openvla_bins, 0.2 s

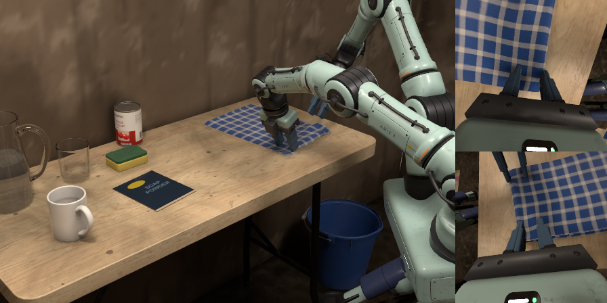R 264 -117 1739, -46 88 -8, -71 -32 63, 26. L 165 -23 1637, 28 68 67, 73 31 -61, 40. Camera 706, 1 -90 -43

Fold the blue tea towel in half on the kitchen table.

130 129 127 128 128 128 71 128 128 128 128 128 128 108
